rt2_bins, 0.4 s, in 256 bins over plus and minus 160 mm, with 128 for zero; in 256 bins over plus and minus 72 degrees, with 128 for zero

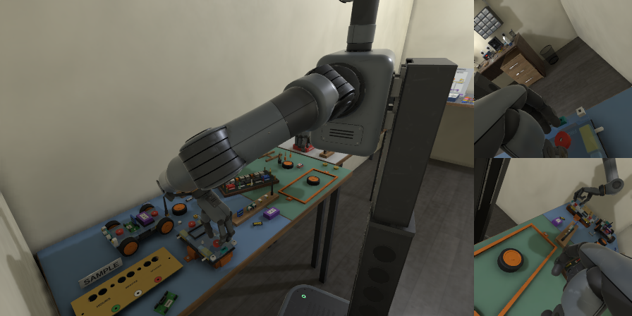R 267 -369 122, 0 1 -100, 12 99 1, 31, tips 17 14 109, 27 79 110, 6 44 75, -13 40 67. L 337 311 85, 1 1 -100, 100 -9 1, 28, tips 17 -25 124, 26 -69 125, 6 -70 125, -13 -40 66. Base. Camera -37 802 632, 46 -78 -42, -87 -49 -4

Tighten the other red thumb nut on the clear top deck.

0 128 128 128 128 128 128 172 128 128 128 128 128 128 128 128 128 128 128 128 128 129 125 127 128 190 179 128 128 128 128 128 128 128 128 128 128 128 128 128 128 128
